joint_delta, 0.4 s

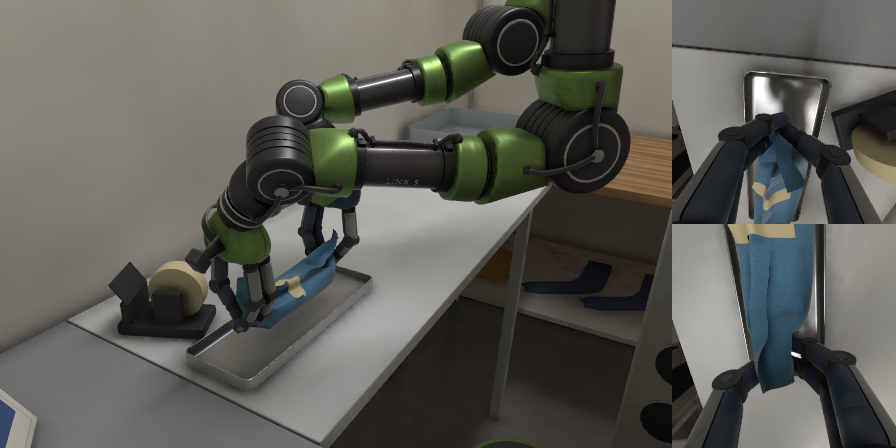R joints -51 35 45 33 -104 44, 375 246 64, -1 12 -99, 100 9 0, 0, tips 0 -6 145, 12 8 146, -12 4 147. L joints 48 -12 107 28 -66 133, 356 452 65, 0 0 -100, 100 9 0, 0, tips 0 3 146, 12 -3 147, -12 -9 147. Torso joints 727. Base. Camera -125 884 470, 56 -73 -39, -79 -61 1

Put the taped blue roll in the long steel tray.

R499539368493582453500t500512495i500493497m500490495 L499505438515549467500t500489494i500508496m500510495 B500500500
